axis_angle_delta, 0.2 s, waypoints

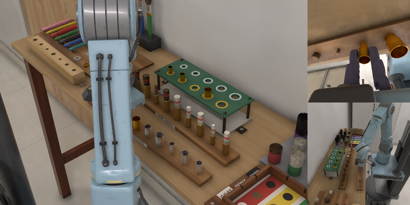R 300 321 44, 0 -1 -100, -1 -100 1, 16. Base. Camera -193 -477 765, 48 64 -60, 78 -63 -5

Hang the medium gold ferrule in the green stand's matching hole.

position: 0.7 -0.3 3.1; rotation: 0.04 -0.63 0.77 0.1; gripper: 1.0
